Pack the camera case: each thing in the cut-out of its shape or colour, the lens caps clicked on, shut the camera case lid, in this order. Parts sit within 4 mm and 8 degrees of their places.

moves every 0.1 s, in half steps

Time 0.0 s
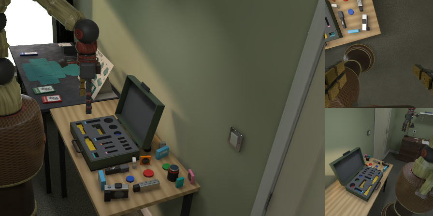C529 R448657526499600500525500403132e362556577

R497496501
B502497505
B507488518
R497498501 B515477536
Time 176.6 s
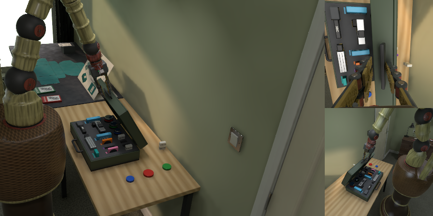C529 R447714666526596514584471545028e395558609

R493428489498512499500
R506428489497520501500
R539446498497526503500
R571474510494530504500
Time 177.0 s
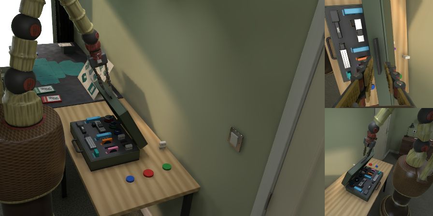C529 R448700664527596510589471535021e389555601

R592504517492534506500
R597518519492538506500
R590526516494540506500
R580528513494540504500
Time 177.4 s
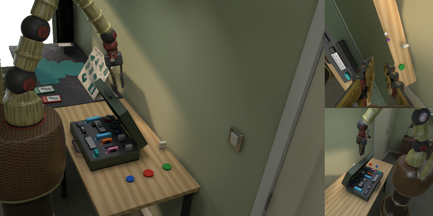C529 R465702668523597499596477516020e402561612

R573530510494540504500
R572532512496540505500
R570538511496540505500
R568544513496540505500
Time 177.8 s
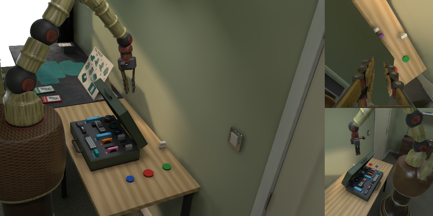C529 R482710671516598488597482485020e416572622

R564548511496540505500
R557550511498540506500
R550554509500540506500
R546558507500540506500
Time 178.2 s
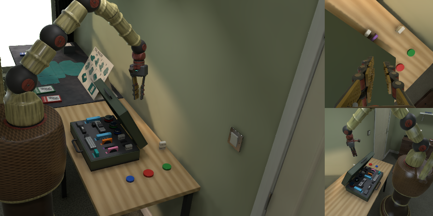C529 R494721674507598482590486458020e429586630

R540564505500540506500
R537570504500538506500
R528576503502538507500
R523580501502540507500
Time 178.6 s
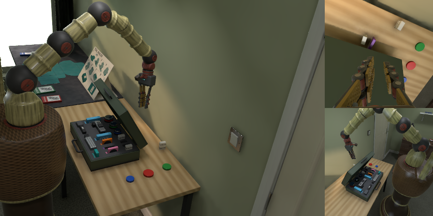C529 R502736676496598481576490435020e441601635

R515584499502540507500
R511588499504540508500
R503594497504540508500
R498598495504540508500
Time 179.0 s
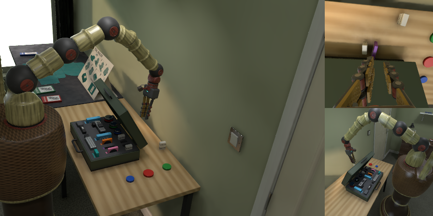C529 R504755676485598484554495416020e450618637

R489604494504538506500
R486602493505534504500
R486584491505526504500
R489558494504516501500
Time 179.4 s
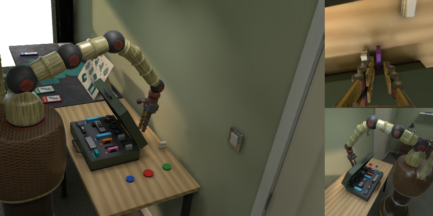C529 R502775676478597491533498406020e456633637

R493528496
hold
hold
hold
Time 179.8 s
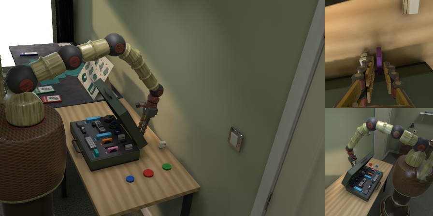C529 R501779675478597492531499405020e457635637

hold
R496510494502500501500
R492522493
R488534492
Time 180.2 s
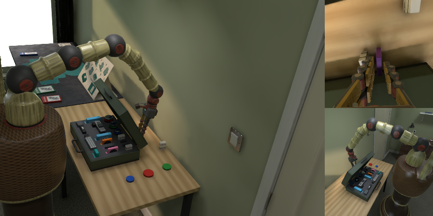C529 R500782675477597493531500405020e457636637

R491534495503500499487
R491530495
R493520496
R497508497
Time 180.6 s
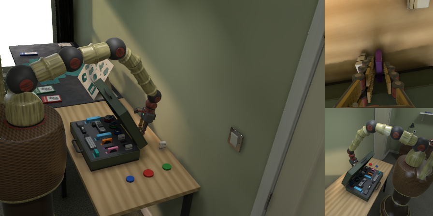C529 R499789674478597494531501405018e458640638

hold
hold
hold
hold
R508482496
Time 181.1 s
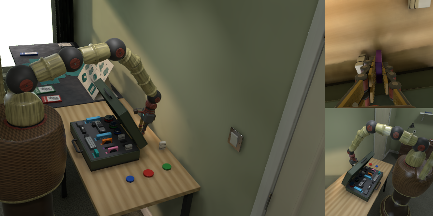C529 R499789674478597494531501405012e458641638

R520468496
R547460493
R563462482
R573462460501498496500
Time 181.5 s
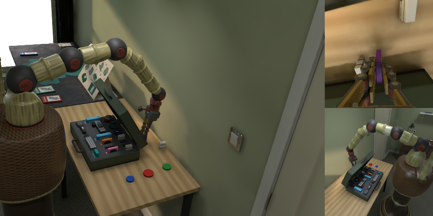C529 R505784674478597493531501405012e460640635

R571456440503496492500
R562456420503494492500
R554454411502492494500
R541460404499492497500
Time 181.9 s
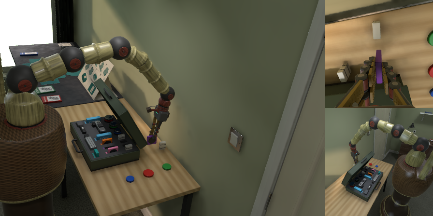C529 R520775659482598495534501406012e464633625

R532468401498492499500
R509482400497492501500
R486498400499492502500
R456514407497492503500
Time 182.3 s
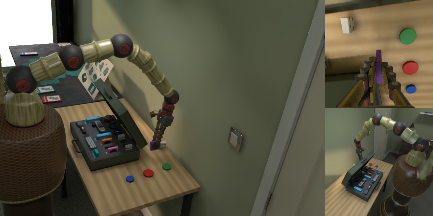C529 R523771639482598494539501408012e467627614

R438526417497492503500
R423536429497492503500
R421540435497492503500
R423542440497494503500
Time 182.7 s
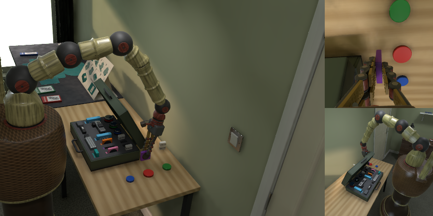C529 R509779623481598491545501410012e467623609

R432540447499494504500
R449536463
R471528479
R488514492
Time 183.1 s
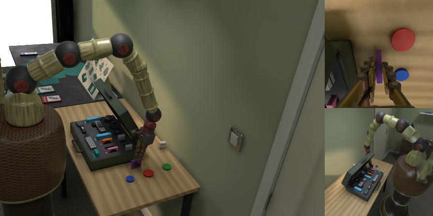C529 R500786616479597490547501412012e468625606

R494504498
hold
hold
hold
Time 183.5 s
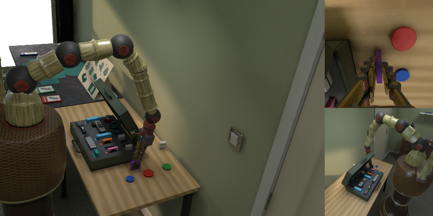C529 R499787615479597490547501412012e468625606

hold
R497496503
hold
hold
hold
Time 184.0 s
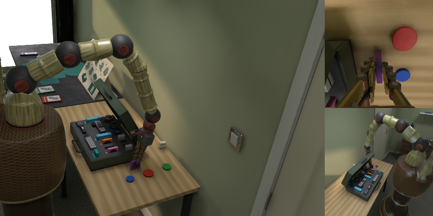C529 R499787615479597490547501412012e468625607

hold
R497498497
R497500497498500499500
R497502497
R498504499499500497510
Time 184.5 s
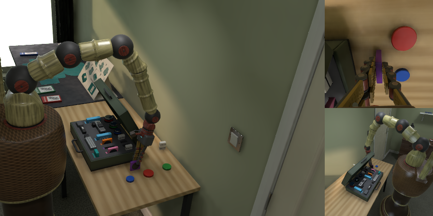C529 R499788615479597489547500412012e468626607

R498502499501500498508
R496500499
hold
hold
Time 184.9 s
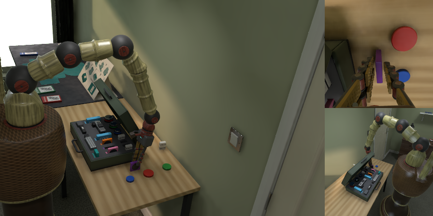C529 R498789615480597490547500412020e468626607

hold
hold
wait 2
R501478503
R507458504500500500516
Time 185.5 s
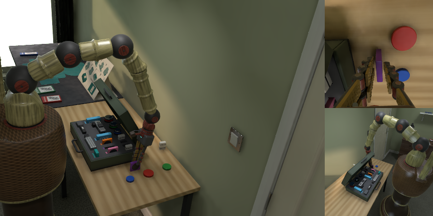C529 R499787615480597490547500412020e468626607

R518446510
R526450517
R548450531
R567450544501500498500
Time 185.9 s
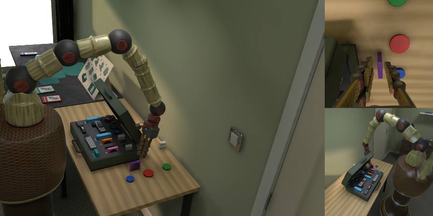C529 R507777620480597490547500412027e466620607

R577450552501502496500
R573454559
R557462573503500497500
R534470586503500497500
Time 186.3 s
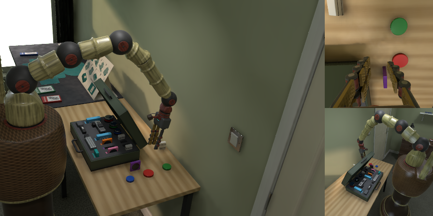C529 R521769633482598491546501411036e466622611

R507482597502502494500
R481492604502502494500
R462502605
R453506600
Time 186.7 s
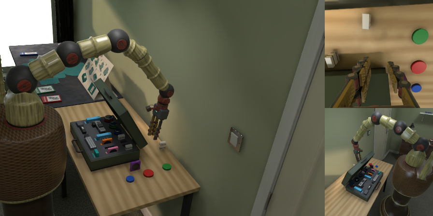C529 R517768654484598492545500411036e462624622

R446512596
R445514593
R443516592501502503500
R442518590498502506500
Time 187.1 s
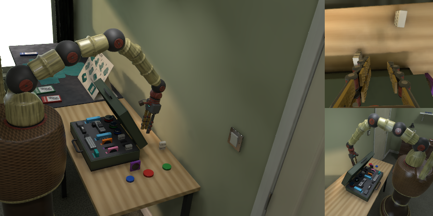C529 R506772673483598491545500411036e456628634

R445524579497502508500
R449530561497500508500
R465534534
R478532514501500503500
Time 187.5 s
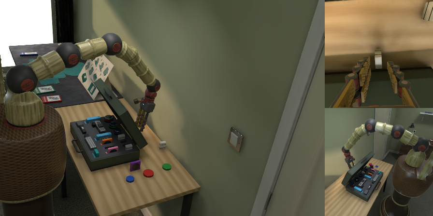C529 R497779685480597489545499411036e453636643

R490520499
hold
hold
R499496497
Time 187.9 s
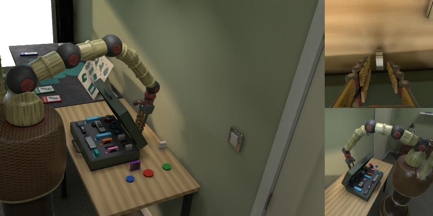C529 R497781685479597489545500411036e453639643

hold
hold
hold
R500496494
hold
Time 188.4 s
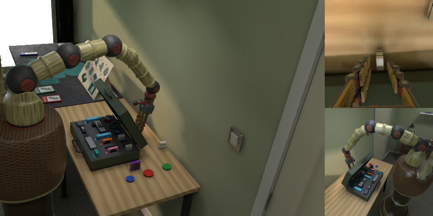C529 R497781685479597489545500411036e453639643

hold
hold
R494516494
R489536490501500498473
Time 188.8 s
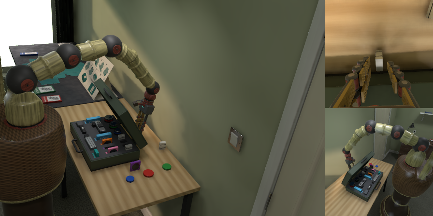C529 R496783684479597490545500411036e453639643

R485544488
R492534493
R495516496
hold
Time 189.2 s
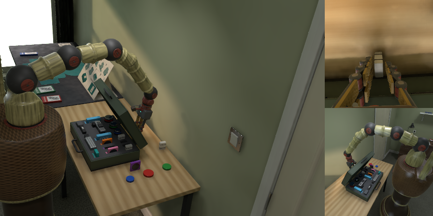C529 R495790683480597490545500411023e453644644

R499496497502500501500
hold
hold
hold
hold
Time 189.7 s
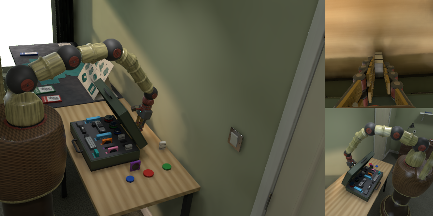C529 R495789683479597490545500411017e453644644

R504476499501500498500
R508452501501500496500
R515420505504500493500
R515406505505500491500
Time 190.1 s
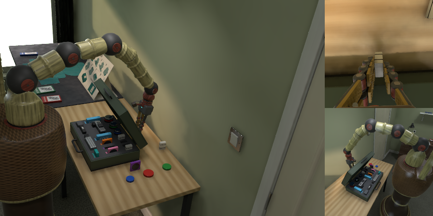C529 R497779684483598492545501411017e452636643

R509400503505500491500
R498404495503500492500
R487400489503500492500
R480390485502500494500
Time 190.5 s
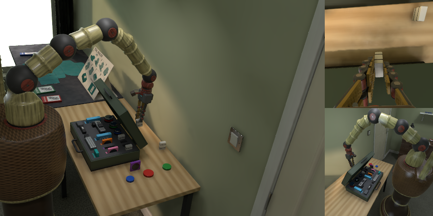C529 R496760684489599495545500411017e447618639

R477386481502500494500
R472386478
R472388476501498498500
R472388476
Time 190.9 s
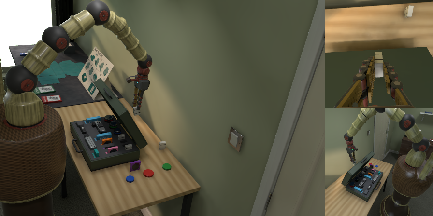C529 R491737680493600496545500411017e438598632

R469390474500500500500
R465392473500500500500
R460394469501500498500
R454396467
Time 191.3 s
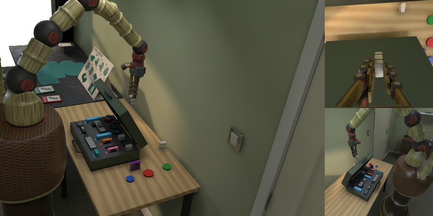C529 R484716675495600497545500411017e427581624

R445402462500500500500
R437410455500500500500
R428424450500498500500
R421436445500498500500
